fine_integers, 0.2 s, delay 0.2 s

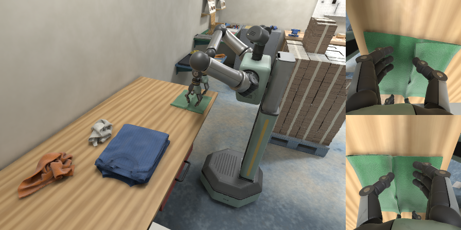R 405 -35 911, 6 -1 -100, -100 -2 -6, 41, tips 0 -29 144, 23 29 146, 0 29 146, -23 29 146. L 404 163 912, 5 0 -100, 100 1 5, 42, tips 0 30 145, 23 -30 147, 0 -30 147, -23 -30 146. Base. Camera 72 1392 1635, 31 -77 -55, -92 -39 3
40488,-3518,91065,-22198,21773,-730,4061,0,-2941,14421,2303,2891,14649,0,2890,14650,-2303,2860,14622,40428,16276,91205,21906,22028,580,4184,0,2962,14451,2303,-2978,14656,0,-2993,14652,-2303,-2996,14628,0,0,0

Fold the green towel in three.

38094,-3462,91043,-22557,22124,58,3603,0,-2771,14478,2303,2716,14658,0,2715,14659,-2303,2807,14599,37994,16300,91140,22279,22404,-246,3712,0,2669,14404,2303,-2676,14656,0,-2691,14652,-2303,-2696,14629,2,-8,2
